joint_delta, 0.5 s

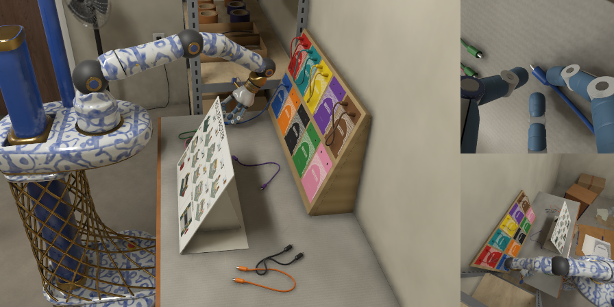R joints -17 74 0 48 11 90 17, 519 189 32, -56 3 -83, 82 -6 -57, 22, tips 0 -19 147, 17 10 147, -17 10 147. Torso joints 585. Base. Camera 331 -1384 963, 10 81 -57, 99 -13 -1

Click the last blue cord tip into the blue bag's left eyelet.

R503536505475507510503501t500500501i501501500m500501500
